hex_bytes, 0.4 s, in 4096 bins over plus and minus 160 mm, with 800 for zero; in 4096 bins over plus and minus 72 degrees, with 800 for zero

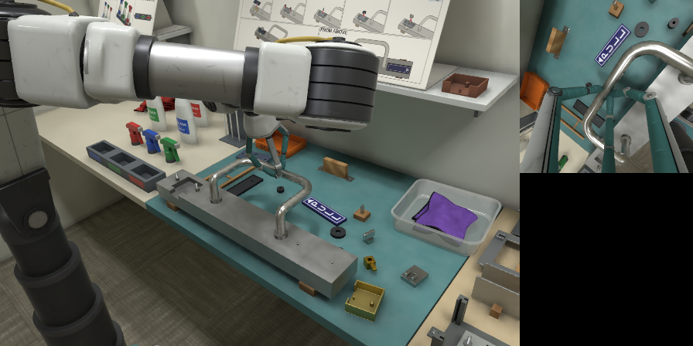R 4 537 881, 19 95 23, -64 30 -71, 14, tips 0 -17 197, 3 11 196, -4 11 196. Base. Camera 672, -4 52 85, 100 8 0

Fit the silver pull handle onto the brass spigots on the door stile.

8008008008088047FFA958005628CAAED9B492C5219B1920800800800
